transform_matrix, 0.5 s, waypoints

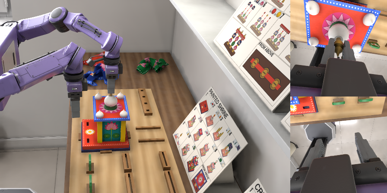R 428 -292 299, 0 -1 -100, 17 -99 1, 70. L 556 -69 261, -1 0 -100, 8 -100 0, 20. Base. Camera 563 -1438 1012, 9 86 -50, 100 -7 6
right matrix: 0.985 0.170 -0.001 0.428 0.170 -0.985 -0.007 -0.292 -0.002 0.006 -1.000 0.299; gripper: 0.070
left matrix: 0.997 0.083 -0.007 0.556 0.083 -0.997 -0.001 -0.069 -0.007 0.001 -1.000 0.261; gripper: 0.020
base: 0.000 0.000 0.000

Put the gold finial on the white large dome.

right matrix: 0.985 0.170 -0.001 0.427 0.170 -0.985 -0.006 -0.292 -0.002 0.006 -1.000 0.299
left matrix: 0.997 0.082 -0.005 0.556 0.082 -0.997 0.000 -0.069 -0.005 0.000 -1.000 0.255; gripper: 0.000
